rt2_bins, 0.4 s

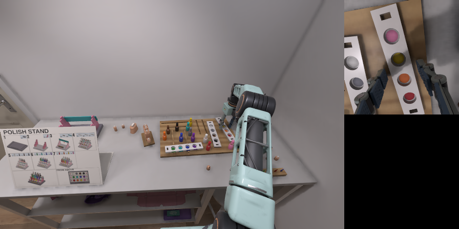R 657 -256 46, 0 0 -100, 15 -99 0, 59. Base. Head -2 40. Camera 5 132 713, 76 -3 -65, -3 -100 0

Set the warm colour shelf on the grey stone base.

0 128 128 122 128 128 128 187 128 128 128 128 128
